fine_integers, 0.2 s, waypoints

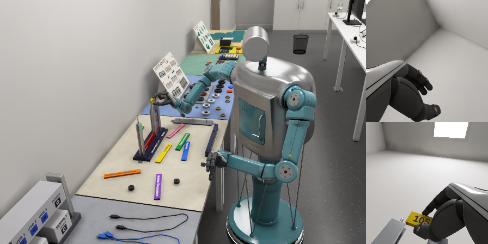R 433 -505 240, 99 -10 1, -1 1 100, 13, tips 16 27 125, 15 64 126, 7 45 62. L 542 236 221, 70 70 -17, -13 -12 -98, 32, tips 14 -23 125, 21 -70 125, 4 -70 125. Base. Camera 1105 1110 1005, -41 -78 -47, -87 49 -6
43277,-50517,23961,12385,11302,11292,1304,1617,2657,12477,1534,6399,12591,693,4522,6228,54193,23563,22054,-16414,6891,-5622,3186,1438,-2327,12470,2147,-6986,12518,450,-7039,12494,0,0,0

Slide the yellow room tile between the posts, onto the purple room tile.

43244,-50482,23947,12413,11307,11273,0,1711,3735,12252,1689,5336,12312,688,4478,6273,54187,23560,22045,-16413,6889,-5624,3202,1450,-2316,12472,2144,-6992,12516,453,-7045,12490,3,-12,4
